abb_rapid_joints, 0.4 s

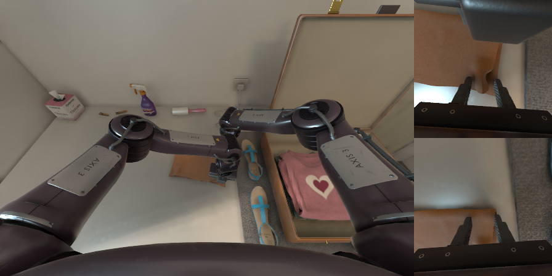R joints 82 8 -126 57 -54 21 -25, 534 -80 28, -12 9 -99, -17 -98 -7, 41. L joints 75 -5 -113 71 -65 -17 158, 438 -62 28, 15 5 -99, -16 -98 -7, 41. Torso joints 800. Base. Head 0 52. Camera 133 -1 724, 62 0 -79, 0 -100 0
T_ROB_R: MoveAbsJ [82.3,7.6,-126.0,56.8,-53.7,21.0,-24.8], vmax, fine, tool0;
T_ROB_R: g_MoveTo 41.3;
T_ROB_L: MoveAbsJ [74.8,-5.0,-113.5,71.4,-65.3,-16.7,158.4], vmax, fine, tool0;
T_ROB_L: g_MoveTo 41.2;
Set_torso [800.2];
Set_base [0.0,0.0,0.0];
Set_head [0.1,51.7];

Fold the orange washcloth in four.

T_ROB_R: MoveAbsJ [81.5,7.2,-126.2,55.9,-53.3,21.0,-24.9], vmax, fine, tool0;
T_ROB_R: g_MoveTo 37.3;
T_ROB_L: MoveAbsJ [74.2,-5.1,-113.8,71.1,-64.9,-17.1,158.3], vmax, fine, tool0;
Set_base [0.0,-0.1,0.0];
Set_head [0.2,51.7];
